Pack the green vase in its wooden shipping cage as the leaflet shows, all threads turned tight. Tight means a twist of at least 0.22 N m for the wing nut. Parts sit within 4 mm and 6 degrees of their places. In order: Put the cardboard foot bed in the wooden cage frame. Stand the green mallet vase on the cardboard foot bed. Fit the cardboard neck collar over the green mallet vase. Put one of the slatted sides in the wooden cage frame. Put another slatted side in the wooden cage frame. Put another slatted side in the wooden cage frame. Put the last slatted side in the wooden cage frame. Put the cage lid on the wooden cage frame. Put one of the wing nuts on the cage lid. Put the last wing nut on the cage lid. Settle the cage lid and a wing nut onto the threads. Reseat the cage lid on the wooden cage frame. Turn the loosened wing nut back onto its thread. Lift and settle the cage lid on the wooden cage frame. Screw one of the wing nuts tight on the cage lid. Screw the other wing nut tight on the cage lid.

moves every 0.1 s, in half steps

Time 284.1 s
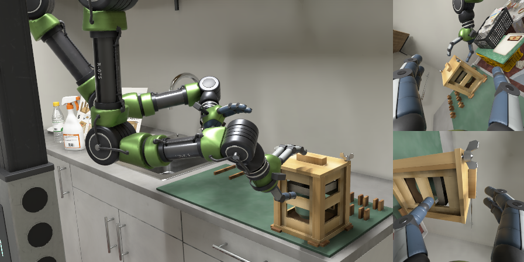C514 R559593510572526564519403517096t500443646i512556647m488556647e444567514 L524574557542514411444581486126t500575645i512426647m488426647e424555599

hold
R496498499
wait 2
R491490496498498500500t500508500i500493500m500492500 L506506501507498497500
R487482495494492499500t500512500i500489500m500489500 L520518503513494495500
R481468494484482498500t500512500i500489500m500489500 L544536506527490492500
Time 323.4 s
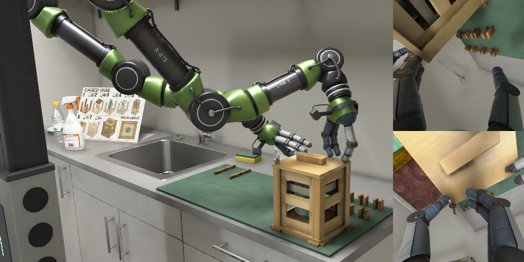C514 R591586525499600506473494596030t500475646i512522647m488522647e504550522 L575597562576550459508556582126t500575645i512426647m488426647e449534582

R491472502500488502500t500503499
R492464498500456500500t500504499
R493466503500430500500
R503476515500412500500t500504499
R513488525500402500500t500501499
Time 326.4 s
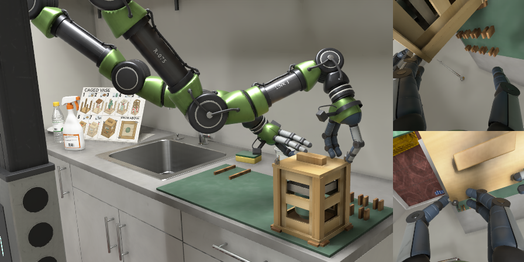C514 R592586523498600506456494590030t500475646i512522647m488522647e503551520 L575597562576550459508556582126t500575645i512426646m488426647e449534582

R482498514500546502500t500502500
R486496517498542500500
R489484512498520500500t500503500 Li500506502
R491472504500492500500t500504499
R492464498500456500500
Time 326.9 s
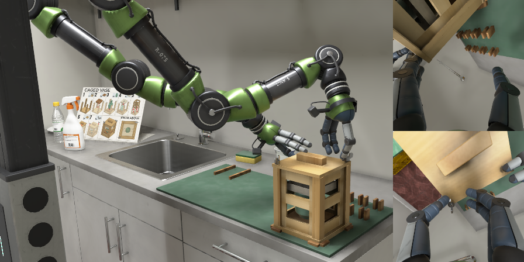C514 R590583525499600506471494595030t500475646i512522647m488522647e504550522 L575597562576550459508556582126t500575645i512426647m488426647e449534582

R494466501500430500500t500505499
R503476515500412500500
R513488525500402500500t500501500
R517502524500402500500t500499500
R511512515500410500500t500498500
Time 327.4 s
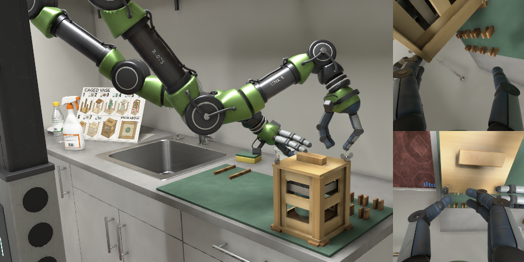C514 R592580529494600503418494558027t500478645i512522647m488522647e501552521 L575596562576550459508556582126t500575645i512426647m488426647e449533582

R503520503500428498500
R497522497500448498500
R495522495502472498500
R497520495 Li500506501
R503514495500504498500
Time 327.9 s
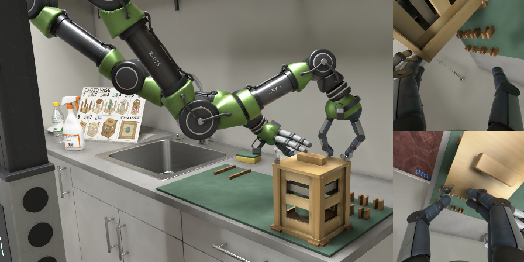C514 R593585528494600502405494531028t500477645i512522647m488522647e498555519 L575596562576550459508556582126t500575645i512426647m488426647e449533582

R510506492500516500500
R513500489500530500500
R512498484500540500500
R506498483500544500500
R502498484500546500500t500498501 Li500506503
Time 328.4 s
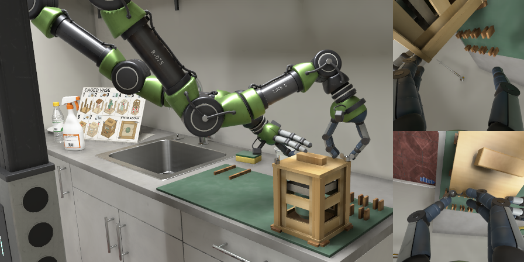C514 R595586526495600504415494553027t500478645i512522647m488522647e501553519 L575597562576550459508556583126t500575645i512426646m488426647e449533582

R497498485500546500500
R493498486498548500500
R489498487498548500500
R486498489498548500500
R483498494500546500500t500499500
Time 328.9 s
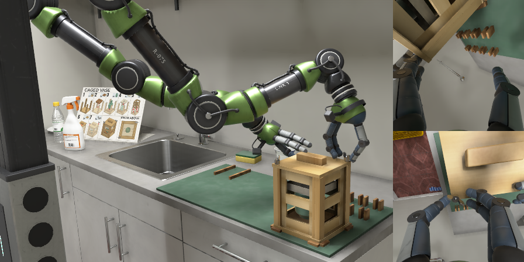C514 R594586523497600505439494579029t500476646i512522647m488522647e503552520 L575597562576550459508556582126t500575645i512426646m488426647e449533582

R480498497500546500500
R481498504500546500500
R482498508500548500500
R484498515500548500500t500502499
R486496517500542500500
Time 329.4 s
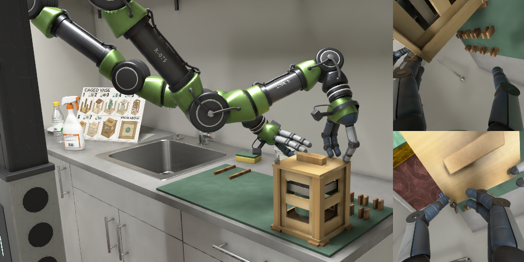C514 R591586524499600506470494595031t500474646i512522647m488522647e504551521 L575597562576550459508556582126t500575645i512426647m488426647e449534582

R489484512500518502500t500503499
R491472504500490502500t500504499
R492462498500456500500
R493466503500432500500t500505499
R503476515500412500500
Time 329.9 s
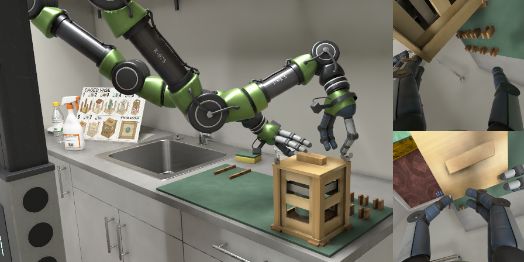C514 R590581526497600505451494587027t500478645i512522647m488522647e503551521 L575596562576550459508556582126t500575645i512426647m488426647e449534582

R513490525500402500500t500501500
R517502524500402500500t500499500 Li500505502
R511510515500412498500
R503510505500440498500
R498504500
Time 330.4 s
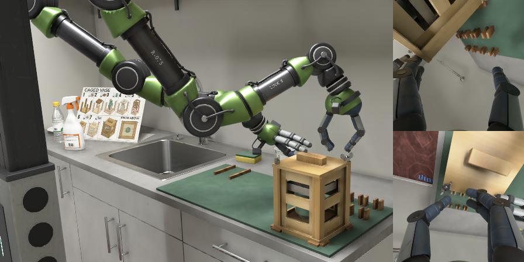C514 R593581529494600502410494542027t500478645i512522647m488522647e500553520 L575597562576550459508556582126t500575645i512426647m488426647e449533582

hold
hold
hold
R496508499500488500500
R495516497500478500500
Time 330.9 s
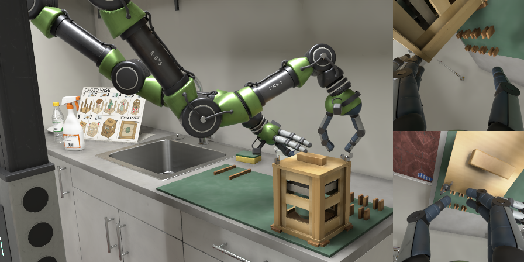C514 R593582529494600502408494538027t500478645i512522647m488522647e499554520 L575597562576550459508556582126t500575645i512426647m488426647e449533582

R495522497500478500500
R497520495
R503514495500502500500
R508506492500512500500
R512500491500524498500t500499501
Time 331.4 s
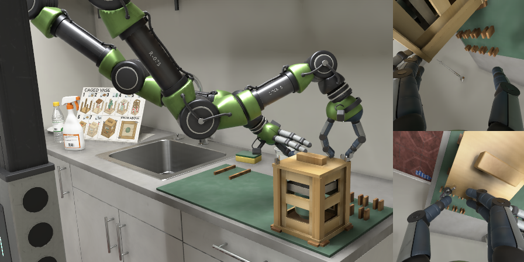C514 R593586528494600502406494535026t500479645i512522647m488522647e498554519 L575597562576550459508556582126t500575645i512426647m488426647e449533582

R511498486500534498500
R509498486500540500500t500497501
R504498484500542500500
R501498486500542500500
R497498485500542500500
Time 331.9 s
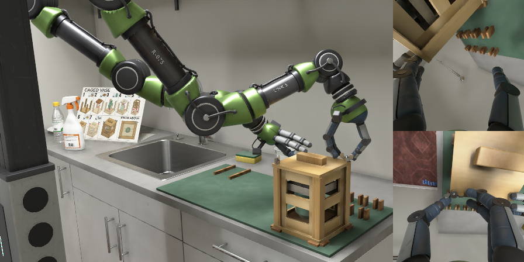C514 R596586525495600504420494560028t500477645i512522647m488522647e501552519 L575597562576550459508556582126t500575645i512426647m488426647e449533582

R493498486500542500500
R489498487500542500500
R486498491500542500500
R485496494500542500500
R484496498498542500500
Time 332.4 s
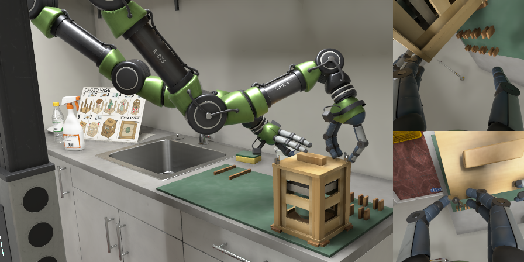C514 R594586523497600506443494582030t500475646i512522647m488522647e503552520 L575597562576550459508556582126t500575645i512426647m488426647e449533582

R483498502498542500500
R482498506500542500500
R481498510500542502500t500501500
R485498513500542502500
R488496516500536502500t500502500
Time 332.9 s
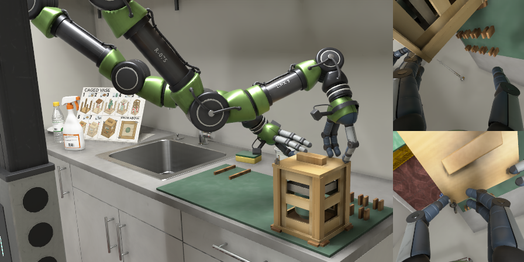C514 R591586525499600506471494595031t500474646i512522647m488522647e504550521 L575597562576550459508556582126t500575645i512426647m488426647e449534582

R490484510500516500500t500503499
R491472502500488500500t500504499
R492464498500456500500
R494466501500430500500t500505499
R503476515500412500500
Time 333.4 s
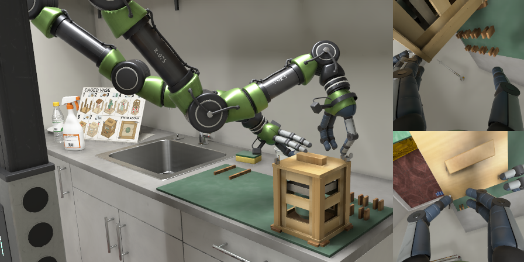C514 R590581526497600505451494587027t500478645i512522647m488522647e503551521 L575597562576550459508556582126t500575645i512426647m488426647e449534582

R513488525500402500500t500501500
R517502524500402500500t500499500
R511512515500410498500t500498500
R503520503500428498500
R497522497500448498500
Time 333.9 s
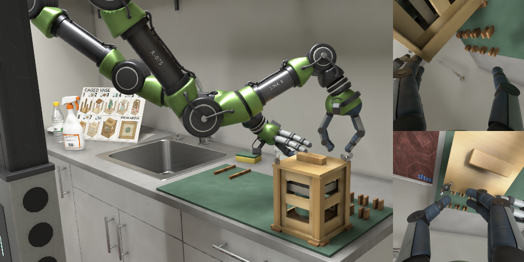C514 R593582529494600502408494539028t500477645i512522647m488522647e500553520 L575597562576550459508556582126t500575645i512426647m488426647e449533582

R495522495500472498500
R495522495
R503514495502504498500
R510506492502516500500
R513500489500530500500
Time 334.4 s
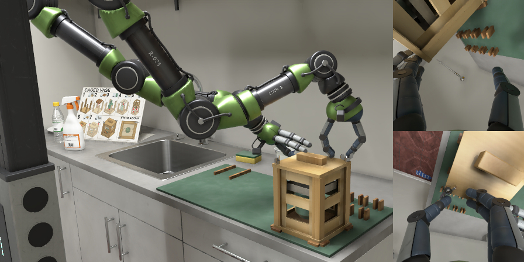C514 R594586528494600503407494536027t500478645i512522647m488522647e498554519 L575596562576550459508556582126t500575645i512426647m488426647e449533582

R512498484500540500500
R508498483500544500500
R504498482500546500500t500498501
R498498483500546500500
R493498486498548500500t500498501
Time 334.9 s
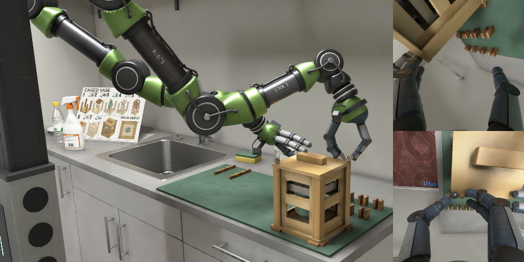C514 R596586525495600505423494564028t500477645i512522647m488522647e502552519 L575597562576550459508556582126t500575645i512426647m488426647e449533582

R489498487498548500500
R486498491498548500500
R483498494500546500500
R480498499500546500500
R481498504500546500500
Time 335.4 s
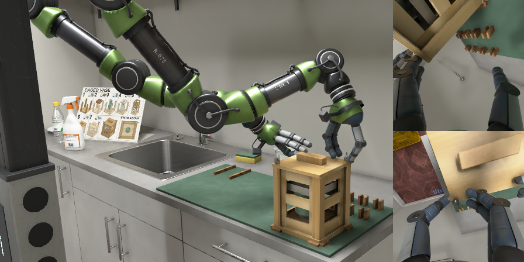C514 R593586523498600505450494586030t500475646i512522647m488522647e503551520 L575597562576550459508556582126t500575645i512426647m488426647e449533582

R480496508500548500500 Li500506501
R483496512500548502500
R486494517500542502500t500502499
R489484512500518502500t500503499 Li500505502
R491472504500490500500
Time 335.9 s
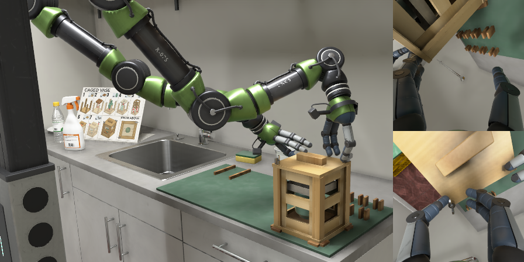C514 R591585525498600506475494597031t500474646i512522647m488522647e505550522 L576597562576550459508556582126t500575645i512426646m488426647e449533582

R492464500500456500500t500504499
R493466503500432500500
R503478515500412500500t500504499
R513490524500402500500t500501500
R517502524500402498500t500499500
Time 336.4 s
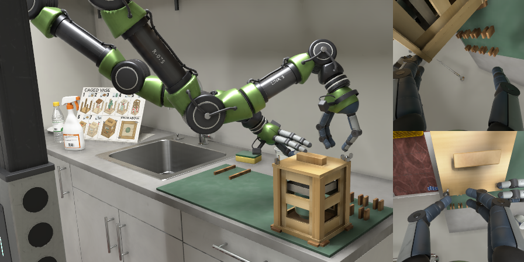C514 R592580528495600504428494569027t500478645i512522647m488522647e502552521 L575596562576550459508556583126t500575645i512426646m488426647e449533582

R511510515500412498500 Li500505503
R503510505500440498500
hold
hold
hold
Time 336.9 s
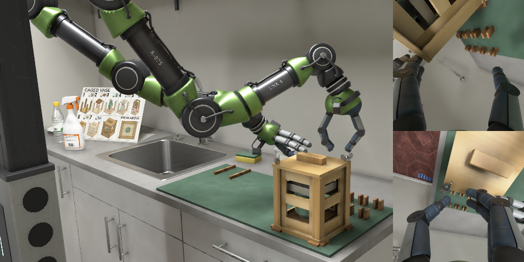C514 R593581529495600502409494541028t500477645i512522647m488522647e499554520 L575596562576550459508556582126t500575645i512426647m488426647e449533582

hold
R496508499500488500500
R495516497500478500500 Li500505501
R495522497502478500500
R497520497
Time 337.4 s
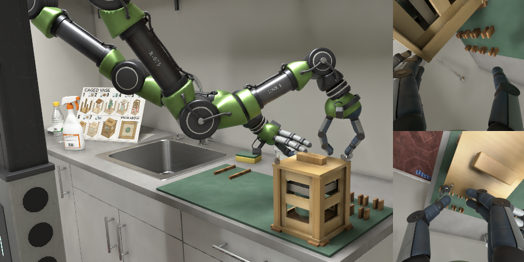C514 R593584529494600502405494531028t500477645i512522647m488522647e498555519 L575597562576550459508556582126t500575645i512426647m488426647e449533582

R503512495500502500500
R508506494500510500500
R512500491500522500500
R511498486500532498500
R509498486500540500500t500498501
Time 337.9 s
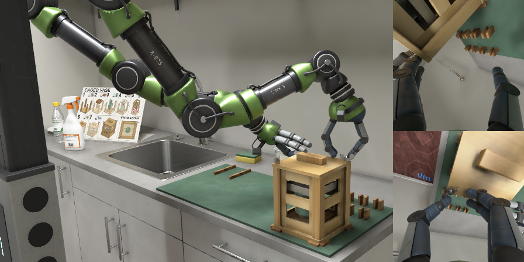C514 R595586527495600503410494543027t500478645i512522647m488522647e500554519 L575597562576550459508556582126t500575645i512426646m488426647e449533582

R504498484500542500500
R502498484500542500500
R497498485498542500500t500498501
R493498486498542500500
R488498489498542500500
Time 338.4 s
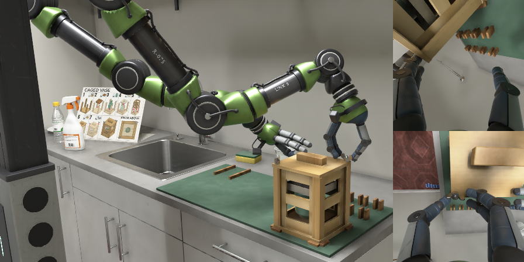C514 R595586524496600504428494569028t500477646i512522647m488522647e502552519 L575597562576550459508556582126t500575645i512426646m488426647e449533582

R486498491500542500500
R485498493500542500500t500499500
R484498496500542500500
R484496500500544500500
R482496506500542500500t500501499 Li500506503
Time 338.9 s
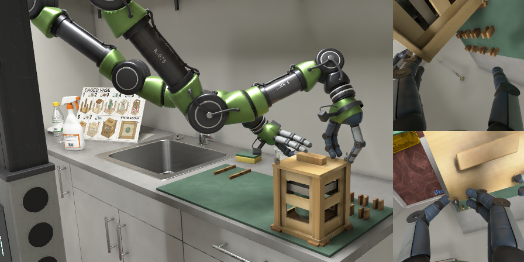C514 R593586523498600506453494588030t500475646i512522647m488522647e503551520 L575597562576550459508556582126t500575645i512426646m488426647e449533582

R483496511500542500500
R484498515500542500500t500502499
R486496515500538502500t500503499
R490484510500516502500t500504499
R491472502500488502500
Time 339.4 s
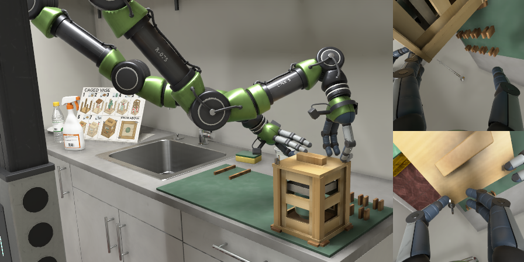C514 R591585525499600506475494597030t500475646i512522647m488522647e505550522 L575596562576550459508556582126t500575645i512426647m488426647e449534582

R492464498500456500500t500504499 Li500505502
R493466503500432500500t500505499
R503478515500412500500
R513488525500402500500t500500501 Li500506501
R517502524500402498500t500498501
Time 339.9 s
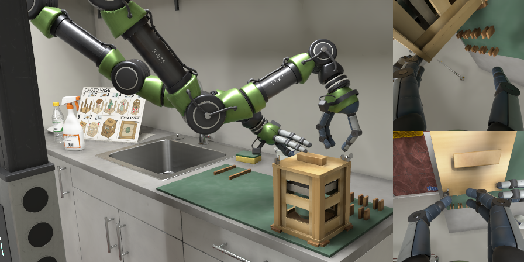C514 R592580528495600504428493569027t500478645i512522647m488522647e502552521 L575596562576550459508556582126t500575645i512426647m488426647e449533582

R511512515500410498500
R503520503500428498500t500499500
R497522495500448498500 Li500505502
R495520495500472498500
R495520497
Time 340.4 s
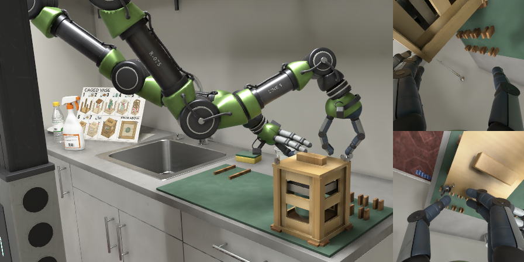C514 R593584528494600502405494532028t500477646i512522647m488522647e498554519 L575596562576550459508556582126t500575645i512426646m488426647e449533582

R503514497500504500500
R510506492500516500500
R513500487500530498500
R512498484500540498500
R506498483500544500500t500498500
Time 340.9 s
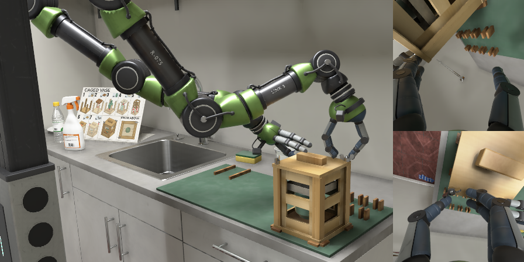C514 R595586527495600503412494547027t500478645i512522647m488522647e500553519 L575597562576550459508556583126t500575645i512426646m488426647e449533582

R502498482500546500500
R498498483500546500500 Li500505503
R493498484500548500500t500498501
R489498487500548500500t500498501 Li500506503
R486498491500548500500
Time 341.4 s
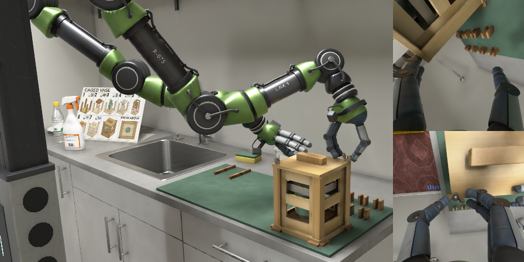C514 R595586524496600505433494574029t500476646i512522647m488522647e502552519 L575597562576550459508556582126t500575645i512425647m488426647e449533582

R482498496500546500500 Li500506502
R482498500500546500500
R481498504500546500500
R482498508500546502500
R483498512500546502500t500501499
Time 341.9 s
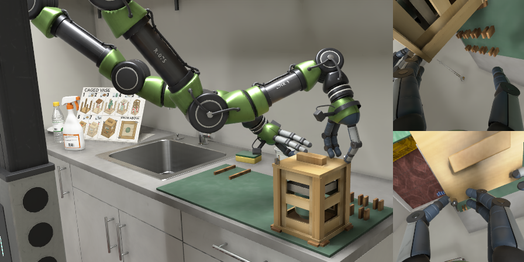C514 R592586524498600506462494592031t500474646i512522647m488522647e503551521 L575596562576550459508556582126t500575645i512426647m488426647e449534582

R486494515500542502500t500502499
R489484512500520500500t500503499 Li500505501
R491472504500492500500t500504499
R492464500500456500500t500505499
R491466502500432500500
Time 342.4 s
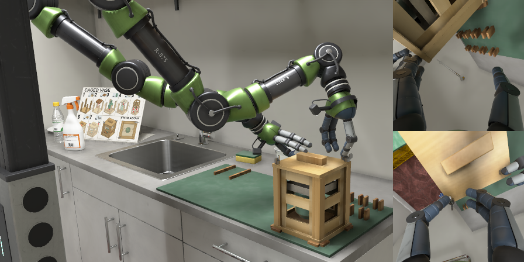C514 R590582525498600506462493592029t500476645i512522647m488522647e504550522 L575597562576550459508556582126t500575645i512426646m488426647e449534582

R503476515500412500500t500505499
R513488525500402500500t500501500
R517502524500402500500t500499500
R511510515500412498500
R503510505500440498500
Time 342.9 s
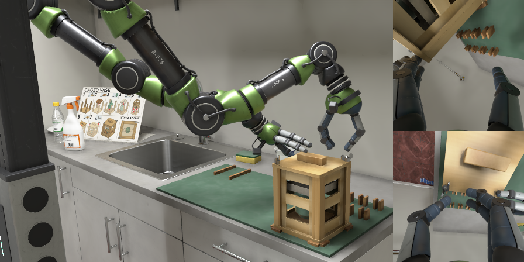C514 R593581529494600503412493548027t500478645i512522647m488522647e501553521 L575597562576550459508556582126t500575645i512426646m488426647e449533582

hold
R498500500500490498500
Li500505502
hold
R496500501500498500500
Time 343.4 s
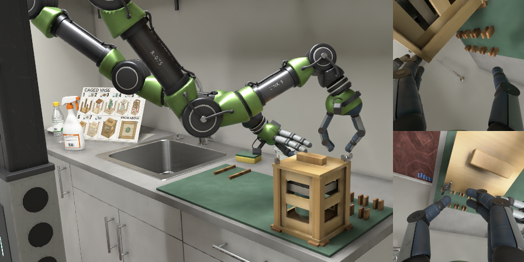C514 R593582529494600503409494540028t500477645i512522647m488522647e499554520 L575597562576550459508556583126t500575645i512426646m488426647e449533582

R494506499500490500500
R492514498500480500500 Li500505503
R493520496500482500500
R494520499500488500500
R501514496 Li500506502
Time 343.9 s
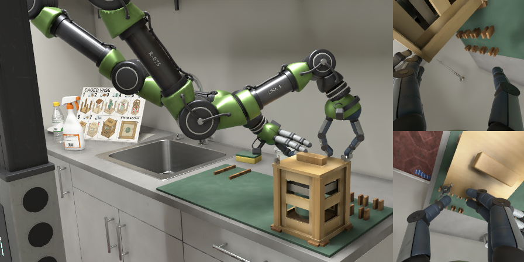C514 R592585529494600502405494531028t500477645i512522647m488522647e498555519 L575596562576550459508556582126t500575645i512426647m488426647e449533582

R506506493500502498500
R510500490500512498500
R512498491500524498500t500498501
R511498488500532500500
R509498488500536500500t500496501
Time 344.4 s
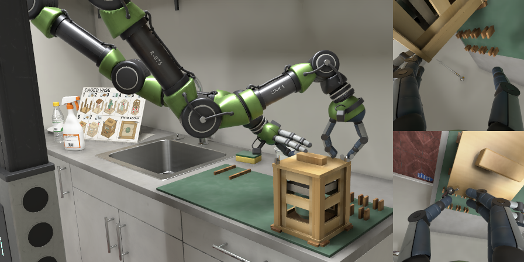C514 R595586527495600503410494543026t500479645i512522647m488522647e499554519 L575597562576550459508556582126t500575645i512426647m488426647e449533582

R506498485500536500500t500496501
R503496486500536500500 Li500506501
R500484490t500495501
R497472495500514500500
R494464499t500495501
